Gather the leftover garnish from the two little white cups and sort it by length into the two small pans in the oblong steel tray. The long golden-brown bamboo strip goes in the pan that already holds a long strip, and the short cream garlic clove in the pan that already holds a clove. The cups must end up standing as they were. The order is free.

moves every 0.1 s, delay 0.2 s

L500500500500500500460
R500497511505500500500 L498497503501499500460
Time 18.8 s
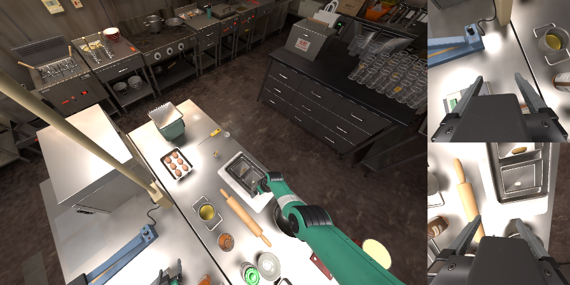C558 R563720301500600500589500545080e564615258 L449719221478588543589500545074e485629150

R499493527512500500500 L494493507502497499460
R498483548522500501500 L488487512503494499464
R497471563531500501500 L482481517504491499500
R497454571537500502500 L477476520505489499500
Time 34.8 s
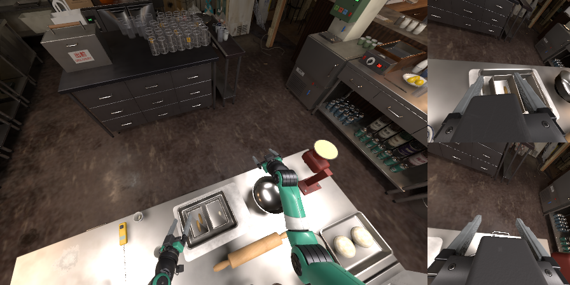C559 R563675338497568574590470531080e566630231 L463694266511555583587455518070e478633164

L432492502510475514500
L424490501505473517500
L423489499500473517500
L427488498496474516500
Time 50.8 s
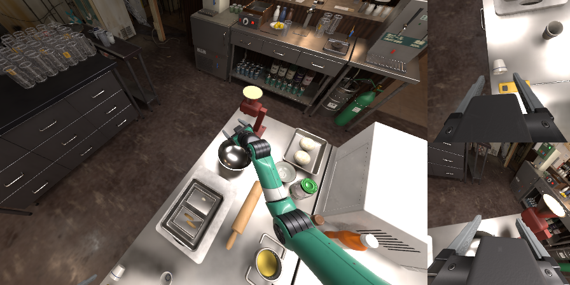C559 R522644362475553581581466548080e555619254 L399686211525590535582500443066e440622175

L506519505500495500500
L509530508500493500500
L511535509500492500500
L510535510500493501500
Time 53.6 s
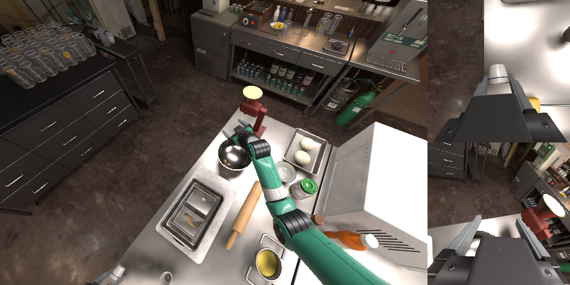C559 R522644362475553581581466548080e556618254 L404704216521590537587500451043e442623177

L500482499504527520500
L501481500504528521500
L502481501504528521500
L506480504504529520500
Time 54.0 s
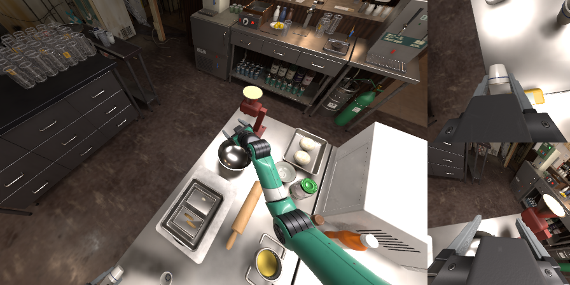C559 R522644362475553581581466548080e555618254 L403699216514592537572517432043e448626175

L510479508505530519500
L520477516505531517500
L531476524505532515500
L544476534505532512500
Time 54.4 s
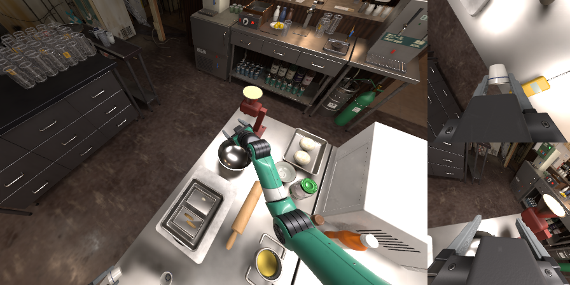C559 R522644362475553581581466548080e555618254 L405693217505592538542532415043e457629174

L555478541505532509500
L562481547505532507500
L566484550505532507500
L568487551506533506500
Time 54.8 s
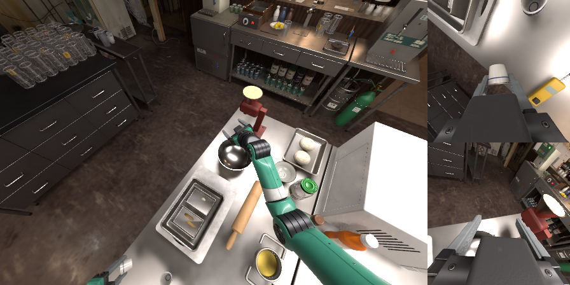C559 R522644362475553581581466548080e555618254 L418685228506591540507540409043e465632173

L569490551506533506500
L569492551506533506500
L569493552506533506500
L569494553507533506500
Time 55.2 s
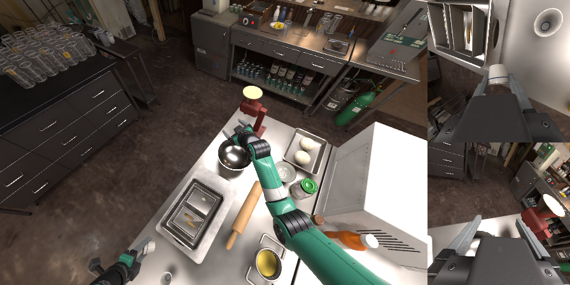C559 R522644362475553581581466548080e555618254 L436682241512590541477543413043e471632174

L569495553507533505500
L569497552507533505500
L569497552507532505500
L569498553508532505500
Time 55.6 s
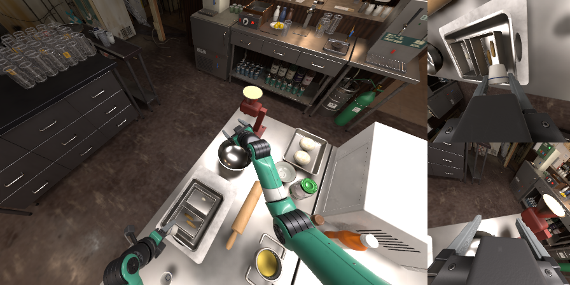C559 R522644362475553581581466548080e555619254 L459680259521589541442545432043e472632179

L567499552508531505500
L559500545507528504500
L547500536506522503500
L530500523504514502500
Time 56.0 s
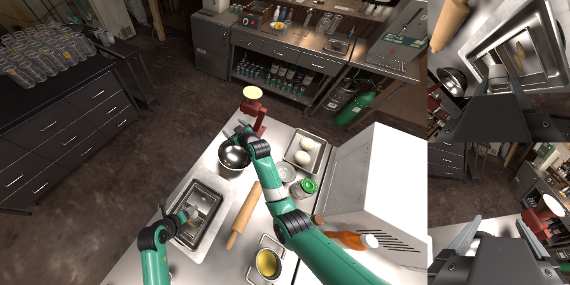C559 R522644362475553581581466548080e555619254 L477680273528588539423545456043e473629190

hold
L506500505501503500500
L502500502
hold
